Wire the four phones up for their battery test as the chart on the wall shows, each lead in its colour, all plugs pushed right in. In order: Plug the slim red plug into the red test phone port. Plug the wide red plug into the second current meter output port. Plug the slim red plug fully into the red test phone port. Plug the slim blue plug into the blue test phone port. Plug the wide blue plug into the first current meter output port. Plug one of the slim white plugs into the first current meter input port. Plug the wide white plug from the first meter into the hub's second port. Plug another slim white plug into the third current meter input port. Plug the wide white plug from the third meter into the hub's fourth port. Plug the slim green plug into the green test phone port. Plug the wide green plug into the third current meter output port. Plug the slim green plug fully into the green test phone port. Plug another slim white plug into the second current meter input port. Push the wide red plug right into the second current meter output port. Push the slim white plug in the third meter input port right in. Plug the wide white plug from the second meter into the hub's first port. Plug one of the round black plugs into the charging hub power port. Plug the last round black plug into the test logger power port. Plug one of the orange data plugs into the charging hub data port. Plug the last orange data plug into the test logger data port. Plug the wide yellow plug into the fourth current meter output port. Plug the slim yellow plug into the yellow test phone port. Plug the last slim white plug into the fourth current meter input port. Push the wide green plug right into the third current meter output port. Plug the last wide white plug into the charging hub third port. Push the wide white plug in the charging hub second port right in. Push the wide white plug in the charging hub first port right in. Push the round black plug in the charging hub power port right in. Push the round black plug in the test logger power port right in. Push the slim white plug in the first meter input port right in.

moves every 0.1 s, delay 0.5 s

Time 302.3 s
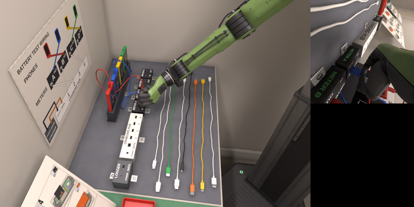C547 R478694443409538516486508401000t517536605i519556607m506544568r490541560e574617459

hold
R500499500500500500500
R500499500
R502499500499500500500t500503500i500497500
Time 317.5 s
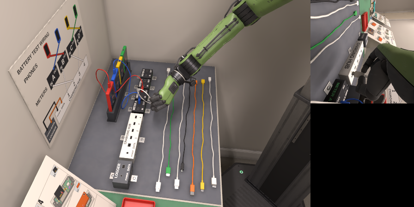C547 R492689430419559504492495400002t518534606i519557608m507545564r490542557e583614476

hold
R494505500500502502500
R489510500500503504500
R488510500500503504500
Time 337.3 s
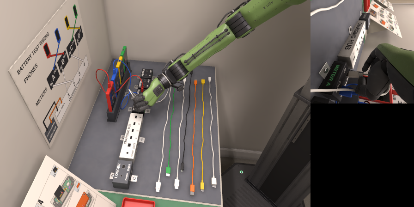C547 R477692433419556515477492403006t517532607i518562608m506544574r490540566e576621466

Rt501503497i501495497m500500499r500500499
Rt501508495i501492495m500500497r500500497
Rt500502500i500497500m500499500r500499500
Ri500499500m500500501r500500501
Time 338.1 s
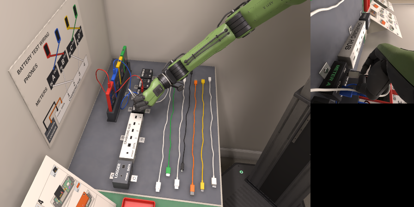C547 R477692433419556515477492403000t518537605i519553607m506544573r490541565e576621466

Rt502512494i502488492m500500497r500500497
Rm500500497
Rt502513494m500500497r500501497
hold
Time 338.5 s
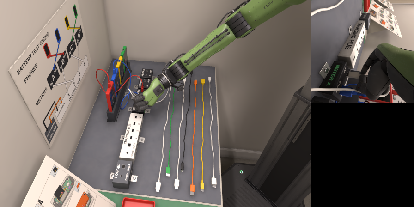C547 R477692433419556515477492403000t517537606i519553608m506544572r490540564e576621466

R500500501i503487491m500500497r500501497
hold
R500501502500500500500
R501501502t502513493m500501498r500501499
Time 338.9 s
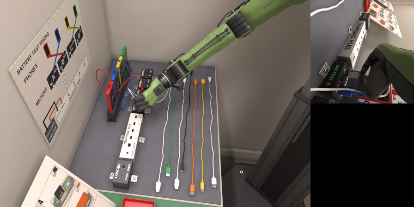C547 R477692433419556515477492403000t517537606i519553609m506543568r490540560e576620466

R501501502
hold
hold
hold
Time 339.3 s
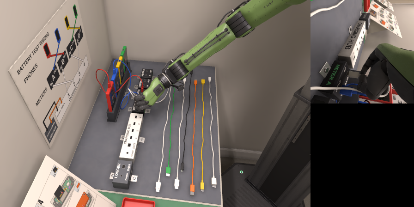C547 R477692433419556515477492403000t517538606i519553609m506543565r490541557e576620466

hold
R500503500
R500504501
R501505502
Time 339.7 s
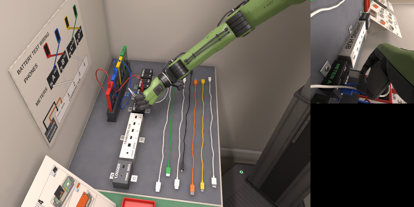C547 R478692434419556514478492403000t517538606i519553609m506544563r490542556e576620467

R501506503
R501506503
R501507503
R501508504500501500500
R501509504
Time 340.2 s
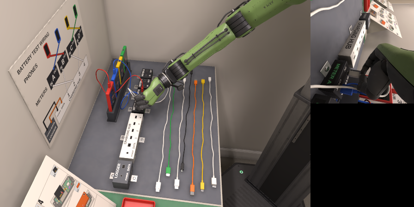C547 R477692434418556514478492403000t516538606i519553609m506544563r490542556e575620466

R502510503
R502511503
R502512504
R501510503
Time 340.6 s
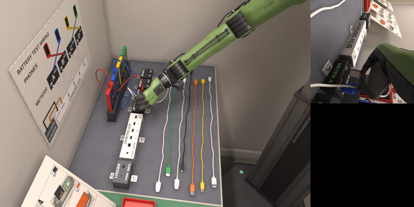C547 R477693434418555514478492403000t516538606i519553609m506544563r490542556e575621466

R502509503501501499500
hold
R501510504
hold
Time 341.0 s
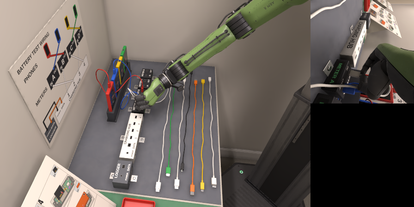C547 R478694434418555514477491403000t516538606i519553609m506544563r490542556e575621465

hold
R500505502500500499500t504511495i503488492
R500501500t503504498i501496496m500500502r500499504
R500500500t502496501i499506498m500499508r500500507
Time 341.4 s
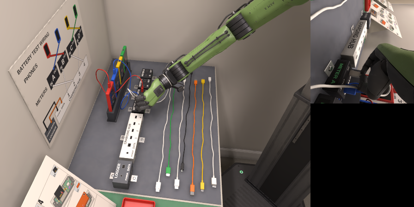C547 R478694434418555514477492403000t515538606i519553609m506544563r490542556e575622464

R501499500500499500500t502493501i499510499m500499510r500499507
R506497498500498499500t501491501i499510500r500499506
R511496497500498498500t500492501m500500505
R514495498500497498500t500497500i500501500
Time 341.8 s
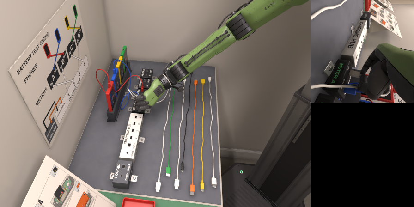C547 R478694434418555514477492403000t516538606i519553609m506544563r490542556e575622464

R514494498500497498500t500501500
R509495499500498498500
R503498499t500501500
hold
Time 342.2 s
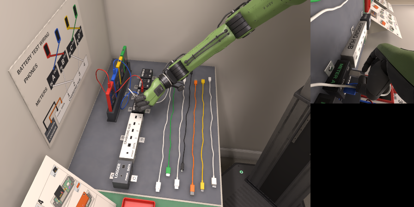C547 R479693434418556513479492403005t518533606i518562608m506543572r490541564e576621466

hold
R512498499499498498500t499496500i499504500
R523496496498498494500
R525495492494503488500t500496500
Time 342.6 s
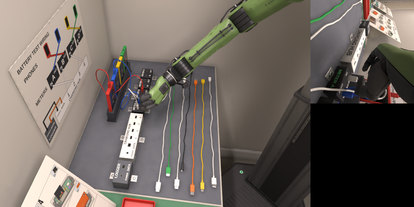C547 R484691433420559510482493402007t518531606i518563608m506543575r490540566e579618471

R521495489490510484500
R514496488488515483500
R508497488488518483500
R504496489488520484500
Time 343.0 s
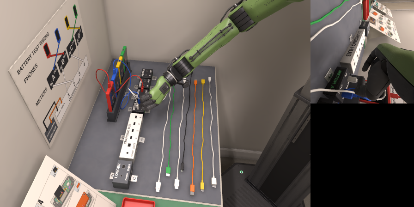C547 R485691432420560509483492402008t517530606i518564608m506543575r490540566e579617472

R503495490488521486500
R502495491488521487500
R502494491488521488500
R501493491488522489500
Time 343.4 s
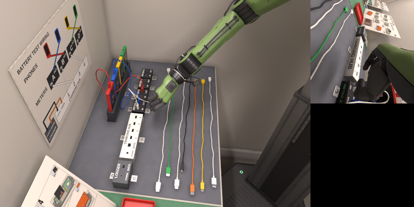C547 R495690428435576509469485406014t517526606i517567608m506543575r490540566e582613477

R501492491489522490500
R502492492489522490500
R504491492489523491500
R504489493488523491500
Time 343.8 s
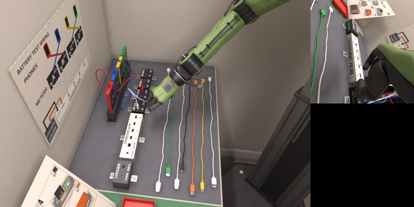C547 R497689424457590511438480424014t517526606i517567608m506543575r490540566e582613477

R505488493488523492500
R506488494489524493500
R507488495490523494500
R506491497492518495500
